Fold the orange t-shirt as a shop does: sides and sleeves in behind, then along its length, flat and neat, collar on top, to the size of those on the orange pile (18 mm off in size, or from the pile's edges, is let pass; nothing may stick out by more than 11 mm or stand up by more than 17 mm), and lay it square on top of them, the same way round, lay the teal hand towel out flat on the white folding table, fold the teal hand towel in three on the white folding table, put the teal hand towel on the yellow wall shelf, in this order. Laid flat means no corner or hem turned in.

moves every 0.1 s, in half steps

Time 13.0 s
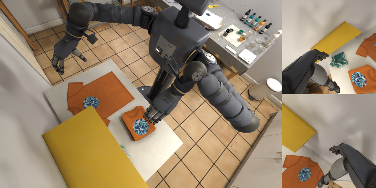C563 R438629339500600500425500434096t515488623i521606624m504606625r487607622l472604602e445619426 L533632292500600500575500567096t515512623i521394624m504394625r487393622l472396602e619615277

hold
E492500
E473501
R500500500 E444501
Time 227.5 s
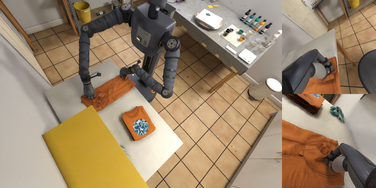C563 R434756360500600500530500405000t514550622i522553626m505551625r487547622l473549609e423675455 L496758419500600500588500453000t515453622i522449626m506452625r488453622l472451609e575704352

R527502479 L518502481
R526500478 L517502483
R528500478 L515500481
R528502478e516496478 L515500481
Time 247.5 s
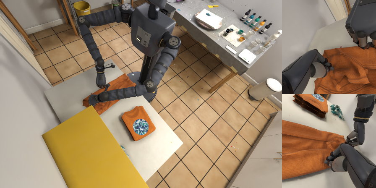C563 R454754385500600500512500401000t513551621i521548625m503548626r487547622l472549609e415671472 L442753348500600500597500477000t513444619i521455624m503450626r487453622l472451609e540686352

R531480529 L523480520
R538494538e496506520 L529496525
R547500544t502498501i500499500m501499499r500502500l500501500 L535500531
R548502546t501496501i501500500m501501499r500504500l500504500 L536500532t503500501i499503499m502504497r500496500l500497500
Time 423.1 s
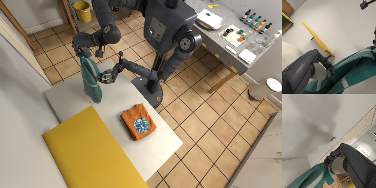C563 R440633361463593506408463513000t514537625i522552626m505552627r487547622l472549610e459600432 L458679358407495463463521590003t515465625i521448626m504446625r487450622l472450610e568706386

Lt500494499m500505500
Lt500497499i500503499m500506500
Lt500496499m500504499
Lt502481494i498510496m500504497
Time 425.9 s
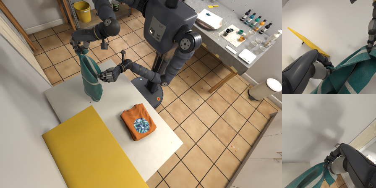C563 R437633366458591495410458493000t515537625i522553626m505552627r487547622l472549610e453593447 L459673359403506475479540589000t513459624i522448626m506448626r487453622l472451610e574706378

R489500522499476504500e473498555 L504472498481514482500e516488446
R489500522499474504500e474498557 L504472498481514482500e513484440
R489500522499474504500 L504474498481514479500
R491500521498474506500 L504472498481514479500
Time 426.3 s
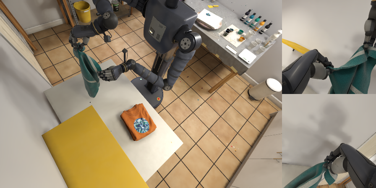C563 R435633370457589488413455478000t515538625i522553626m505552627r487547622l472549610e448593459 L460668359403516482493553585000t513459624i522448626m506448626r487453622l472451610e577704367

R491498521498474506500e476518555 L503472500481514482500
R492498522499474504500 L503472500481514482500
R492500519499476504500 L501472498481514479500
R493500518498476506500 L501470498481514479500
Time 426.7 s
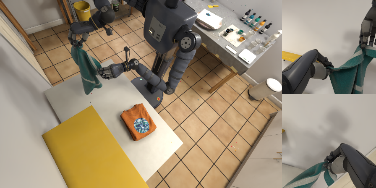C563 R433633375457587477422451460000t515538625i522553627m505551627r487547622l472549610e443596471 L461662359405530490513566574000t513459624i522448626m506447626r487453622l472451610e578699356

R493502518496478505500 L503470497482514480500
R493502518496478505500 L501470496482514480500e495454434
R493502518496478505500 L500468497482514480500e492448434
R493504518495480503500 L500468497481514482500e493446440
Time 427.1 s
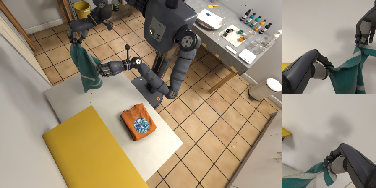C563 R431633378458585468432447449000t516538625i522553627m505551627r487547622l472549610e441600483 L461656358410542495530572563000t513459624i522448626m506447626r487453622l472451610e577689343

R493504518496480502500 L498470499482514480500
R495504516496480502500 L498468496481514479500
R495504516495480503500 L498466496481514479500
R495506516495480503500 L497466497482514480500
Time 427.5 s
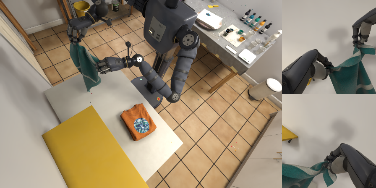C563 R430634381462583459441444442000t516538625i522554627m505551627r487547622l472549610e440604494 L461650358417555497547574548000t513459624i522448626m506447626r487453622l472451610e574676331

R495506516496478505500 L495466496482514480500
R496506515496478505500e504516545 L495466496482514480500
R494506513495480503500e506514543 L495466496482516480500
R496506515495480503500 L497466495482514480500
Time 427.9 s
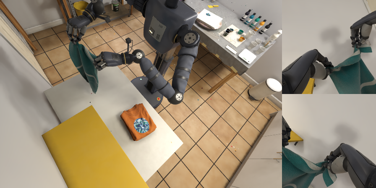C563 R429636384466580451453440435000t516538625i522554627m505551627r487547622l472549610e441608504 L460643357425566497562572532000t513458624i522448626m506447626r487453622l472451610e572662323

R497508513495480503500 L497466495482514480500
R497508513495480503500 L495466496482514480500
R495508512496480502500 L494466495483512483500
R498506509497484503500 L495470496486512486500e493442486
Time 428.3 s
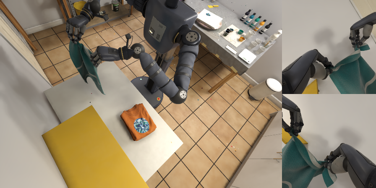C563 R428637387472577443465437431000t517538625i522554627m505551627r487547622l472549610e442613511 L459636356435575494574565516000t512458624i522449626m506447626r487453622l472451610e569648319

R498504506497490503500 L497480497490508490500
R500502503499494502500 L500488497495504493500
R502502501500496500500 L500496500497502497500
hold
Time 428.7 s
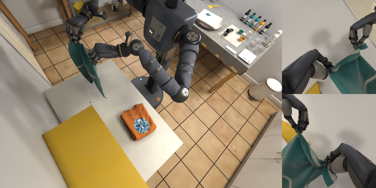C563 R428638387474577441470436430000t517538625i522554627m505551627r487547622l472549610e443614514 L459633355439579493578562509000t512458624i522449626m506447626r487453622l472451610e568642317

Rt504541477
hold
R500498500
hold
